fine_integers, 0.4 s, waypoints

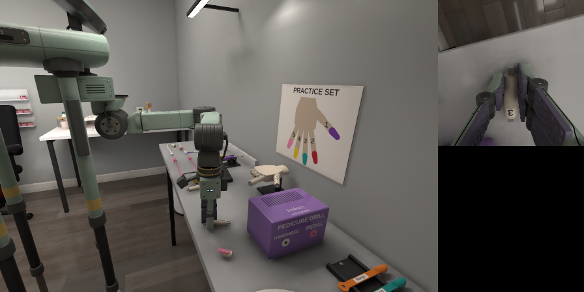R 354 -484 20, 0 0 -100, 50 87 0, 16. Base. Camera 77 -890 397, 58 76 -30, 80 -60 1
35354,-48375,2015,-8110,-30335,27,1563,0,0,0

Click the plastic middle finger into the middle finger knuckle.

36634,-47985,4877,-7716,-30432,28,2,13,0,2
